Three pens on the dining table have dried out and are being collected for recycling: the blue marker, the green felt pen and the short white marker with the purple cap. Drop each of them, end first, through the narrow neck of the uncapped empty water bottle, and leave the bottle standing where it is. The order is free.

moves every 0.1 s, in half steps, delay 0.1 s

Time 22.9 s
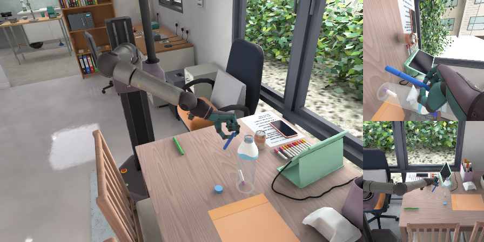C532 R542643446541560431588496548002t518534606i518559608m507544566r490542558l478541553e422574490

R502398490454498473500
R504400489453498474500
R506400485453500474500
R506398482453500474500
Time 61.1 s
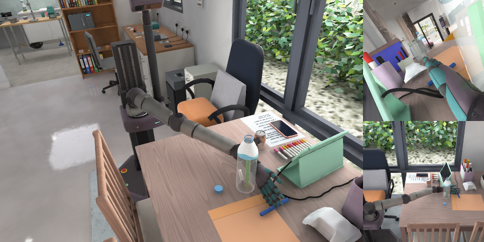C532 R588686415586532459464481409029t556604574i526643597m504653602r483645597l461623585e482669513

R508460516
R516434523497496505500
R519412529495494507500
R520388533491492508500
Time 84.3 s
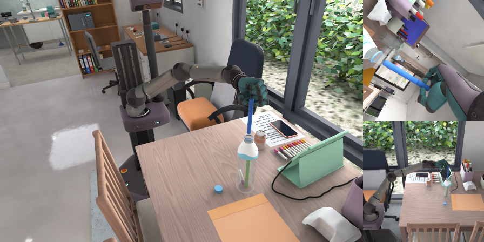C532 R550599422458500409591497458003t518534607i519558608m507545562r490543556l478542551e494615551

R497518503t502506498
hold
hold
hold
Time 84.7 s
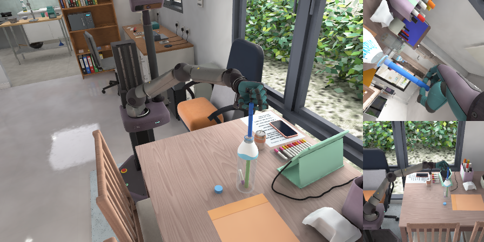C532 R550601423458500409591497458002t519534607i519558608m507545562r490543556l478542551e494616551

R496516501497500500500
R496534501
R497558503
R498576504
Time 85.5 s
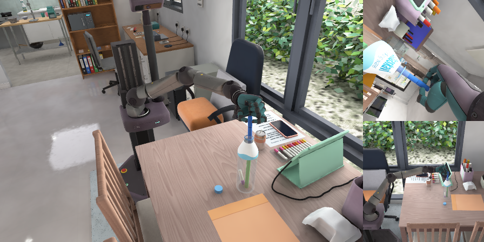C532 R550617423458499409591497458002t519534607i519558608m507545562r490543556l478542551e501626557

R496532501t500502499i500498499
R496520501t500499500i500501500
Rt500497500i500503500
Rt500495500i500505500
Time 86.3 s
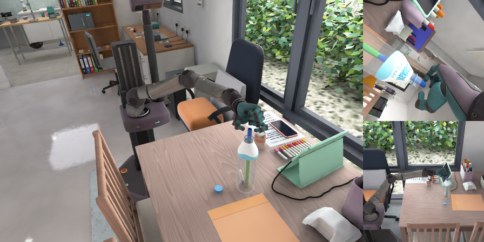C532 R550623422458499409591497458021t517521607i517572608m507544568r490542559l478541554e502629558

Rt499500500m499500505r500500503l500500503
Rr500500502l500500502
R498500501r500500502
hold
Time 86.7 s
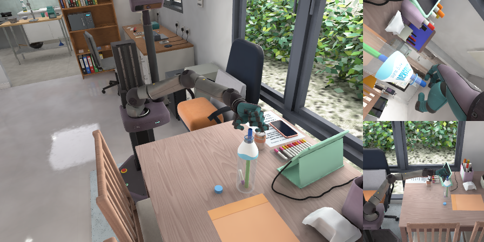C532 R550623422458499409591497458022t516521607i517572607m506543574r490541564l478540558e502629558

Rr500500502l500500501
hold
hold
R502496512t500496500i499504500
R506490523
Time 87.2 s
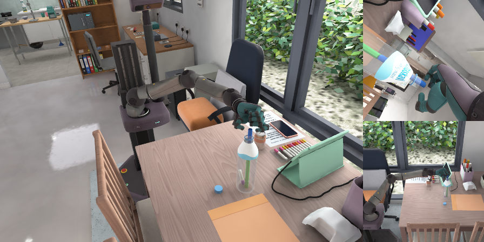C532 R550623423458499409591497458023t516520607i517573608m506543574r490541566l478540559e502629558

R516480541505500496500i499504500
R523472556511500494500
R531460575521500491500
R537452589530500486500
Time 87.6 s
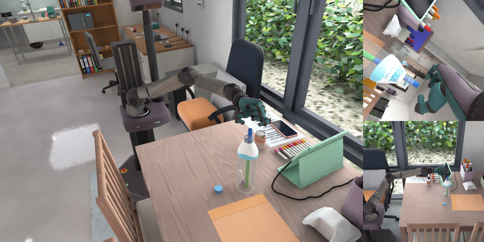C532 R554619430458504409591496458028t516517607i516577607m506543574r490541566l478540559e500623562

R539448595534500485500
R538448590534500485500
R532454580530498486500
R524462563524498488500
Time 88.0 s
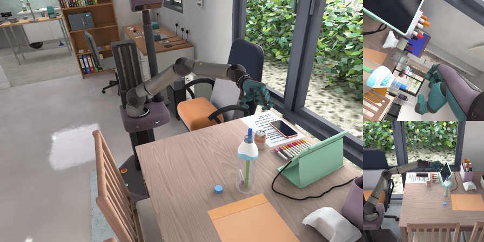C532 R560611445459524412590497458028t516517607i516577607m506543574r490541566l478540559e494611564

R513476541515500493500
hold
R499498508
R497500503502500499500
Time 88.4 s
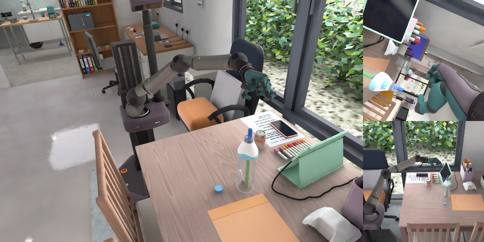C532 R562608450460531414590497457028t516517607i516577607m506543574r490541566l478540559e493609564

hold
hold
hold
hold
R486508480491500505500t500505500i500495500e508514494
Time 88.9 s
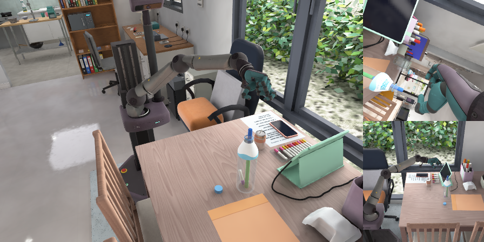C532 R562608450461532414590497458028t516517607i516577607m506543574r490541566l478540559e493608564

R477516457482500510500t500506500e514524491
R467526429474500516500i500495500e520536483
R461532413467500520500i500495500
R455536405465500521500
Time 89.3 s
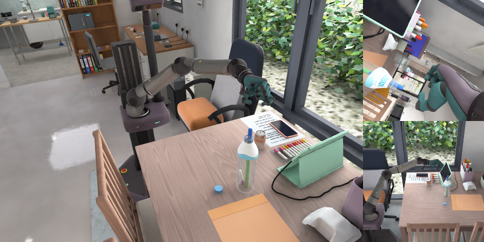C532 R559611440459518411591498458019t516523607i517571608m506543574r490541566l478540559e496614562

R455540408465500521500
R459536419473500515500t500498500i500498500
R466532434t500501499i500496499m500500499r500500498l501500499
R477524459t500499500i500499500m501500500r500499500l501499500
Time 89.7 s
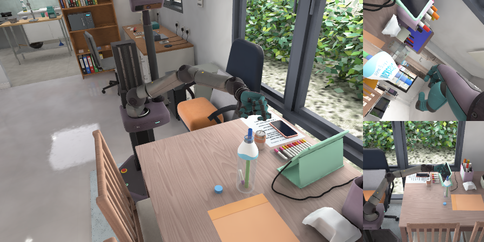C532 R553616426458500409591500458018t516523607i517568608m506543574r490541566l478540559e500624557

R486516480t500503499i500498499m500500499r500500499l501500499
R493510495t501502500i500502500m500500501r500500501l500500501
R496506501498500501500
hold
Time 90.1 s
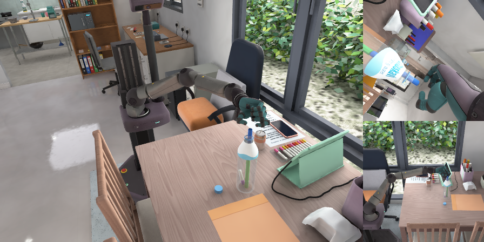C532 R551618423458499409591499458015t517525606i517568607m506543574r490540566l479539559e500625556

hold
hold
R496514498
R496528495
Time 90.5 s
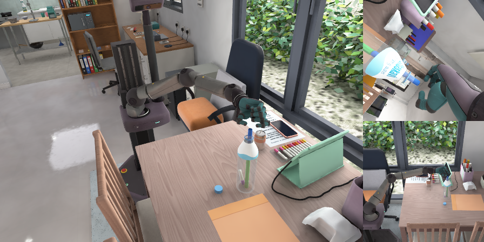C532 R551618423458498409591500458015t517525606i517569607m506543574r490540566l479539560e501626556

R496536495
R496532498
R496522501
hold
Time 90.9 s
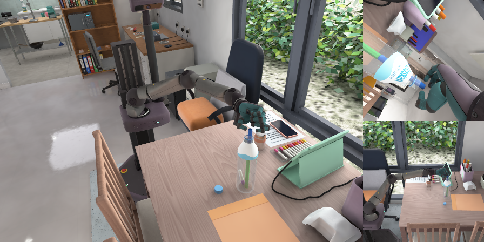C532 R551624422458498409591500458015t517525606i517569607m506543574r490540566l479539560e502629556

hold
Rt500505500i500496500
hold
Ri500496500
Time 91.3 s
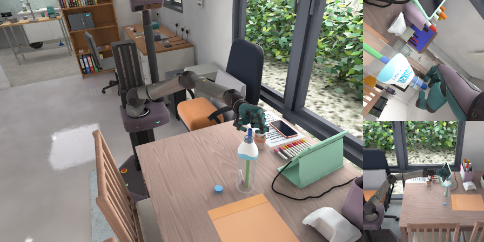C532 R551624422458498409591500458011t517529606i517566607m506543574r490540566l479539560e502629557

Rt500502500i500495500
hold
Rt500501500i500495500
Rt500502500i500495500
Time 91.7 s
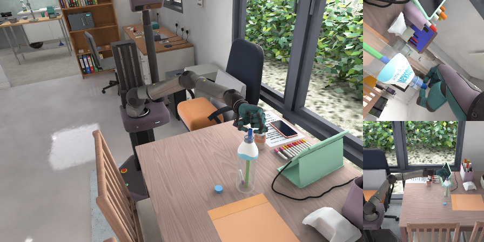C532 R551624422458498409591500458006t517531606i518561608m506543574r490540566l479539560e502629557

Rt500503500i500495500
Rt500503500i501495500
Rt500500499i500499499
Rt501502498i501497498m500500498r500500498l500500498
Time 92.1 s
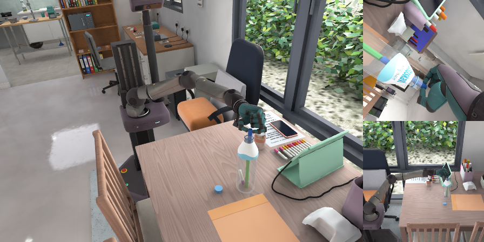C532 R551624422458498409591500458003t517532607i518558609m506543574r490540566l479539560e502629557

Rt501505497i501495496m500500497r500500497
Rm500500497l501500497
Rt500506498i501494497m500500497r500500497
Rm500500497r500500497l501501497
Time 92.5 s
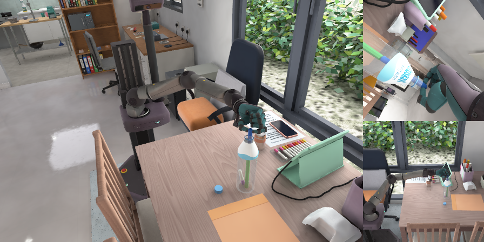C532 R551624422458498409591500458002t518534606i519558607m506543571r490540563l479539557e502629556

R498496501m500500497r500500497
R497490503502500499500m500500497r500500497l500500498
R494488499507500496500m500500497r500500497l500500498
R492488499513500494500
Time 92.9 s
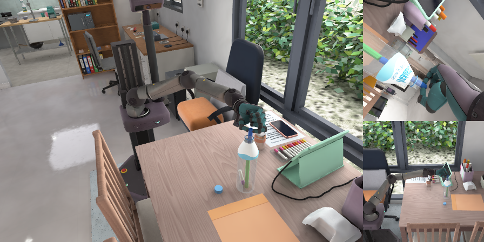C532 R551623422458499409591500458002t517534606i519558607m506543567r490540560l479540554e501628556

R492492499521500493500m500500497r500501497l500501498
R492498499524500491500
R492502499524500491500
R493508501521500493500m500501499r499501499l500501499
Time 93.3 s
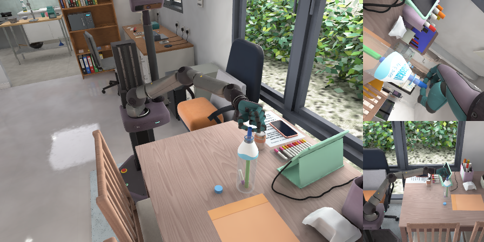C532 R550623422458512410591501458002t517534606i519558607m506543564r491541557l479541552e497620553

R494510502
R497512503
Rm500501499r500501499
R497506503502500499500
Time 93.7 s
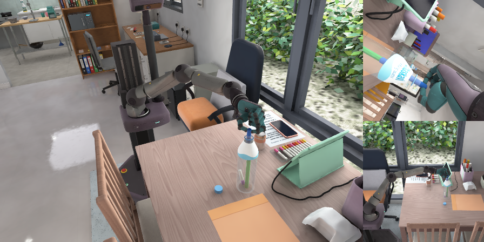C532 R550624422458517411591502458002t517534606i519558607m506545563r490542556l478542551e495618551

hold
hold
hold
hold
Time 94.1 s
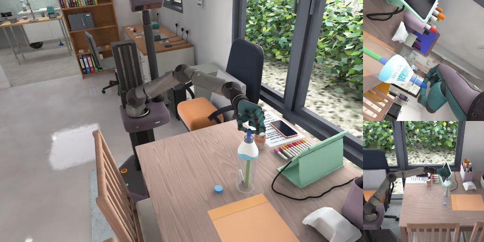C532 R550625422458518411591502458002t517534606i519558607m506545563r490543556l478542551e495618551

Rt500502499i500497499
Rt500499500i500501500
Rt500497501i500502500
Rt500495500i500504499
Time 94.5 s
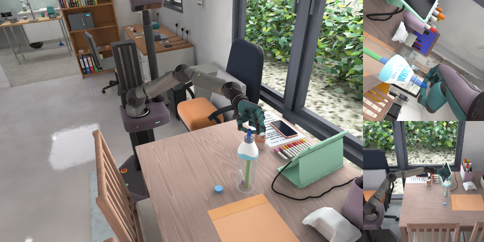C532 R550625422458518411591502458005t517532606i518559608m506545563r490543556l478542551e495618551

Rt499492499i499510499m500499503r500499502l500499502
Rt500494500i499509500m500498507r500499504l501498503
Ri499505500m500498507r500497505l501498506
Rm500499507r500499506
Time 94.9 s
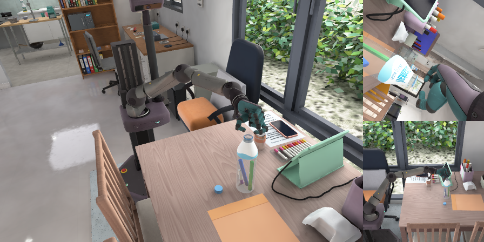C532 R550625422458518411591502458015t517525606i517569607m506543569r490541560l479540554e495618551

Rm500500505l500500503
Rr500501503l500500502
Rm500501502r500500502l500500502
Rr500500502
hold
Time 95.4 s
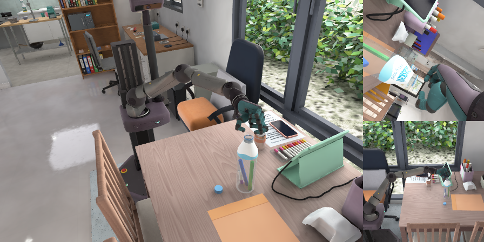C532 R550625422458518411591502458016t517525607i517568607m506544574r490540565l479540559e495618551

Rr500500501
R498500504t499494500i499507500
R502494512t498492500i499509500
R506486523
R515474540502500499500
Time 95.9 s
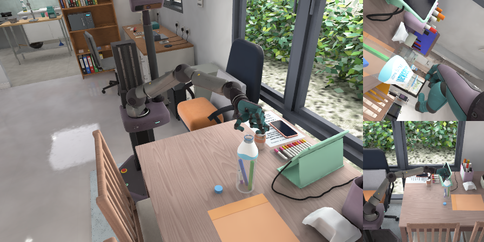C532 R550624423458518411591502458027t516518607i516576607m506544574r490540566l479540559e495617552

R523464556505498496500t500499500
R533454574511500494500
R539448587513500494500
R542448595515500493500
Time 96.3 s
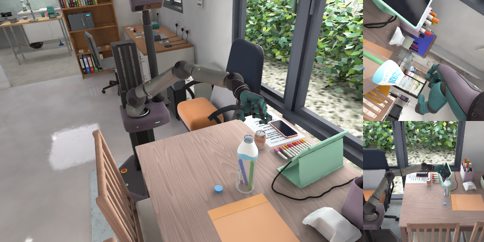C532 R555618433459523412591502458028t516517607i516577607m506544574r490540566l479540559e494613557

R540450592515500493500
R532460580513500494500
R524470563511500494500
R513484541507500496500
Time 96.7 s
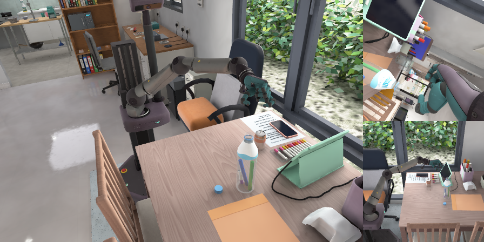C532 R561611446460531414591502458028t516517607i516577607m506544574r490540566l479540559e492609560

hold
hold
R497500503
hold
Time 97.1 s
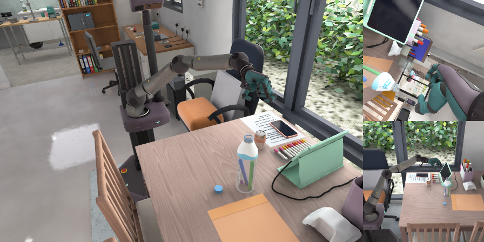C532 R563610449460533414591502458028t516517607i516577607m506544574r490540566l479540559e492609561

hold
hold
hold
hold
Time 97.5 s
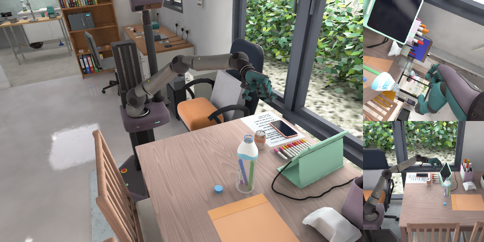C532 R563610449460533414591502458028t516517607i516577607m506544574r490540566l479540559e492609561

hold
hold
hold
hold
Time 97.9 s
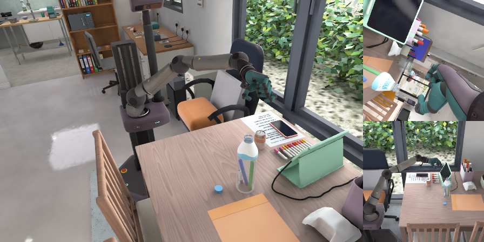C532 R563610449460533414591502458028t516517607i516577607m506544574r490540566l479540559e492609561

done
